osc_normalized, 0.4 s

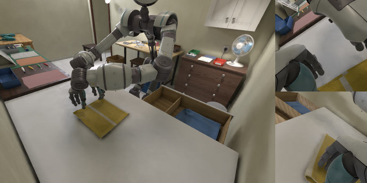R 685 67 201, -2 6 -100, -8 100 6, 45, tips 21 25 153, 30 90 155, 6 91 155. L 827 81 207, 1 6 -100, -8 99 6, 45, tips 21 -25 153, 30 -91 155, 6 -91 154. Base. Camera 1072 745 736, -65 -52 -55, -65 75 5

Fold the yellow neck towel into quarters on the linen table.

[-0.001, -0.002, -0.113, 0.023, -0.007, 0.000, 0.24, 0.000, 0.000, 0.000, 0.000, 0.000, 0.000, 0.000, 0.000, 0.000, -0.022, 0.000, -0.124, 0.016, 0.007, 0.000, 0.24, 0.000, 0.000, 0.000, 0.000, 0.000, 0.000, 0.000, 0.000, 0.000, 0.000, 0.000, 0.000]
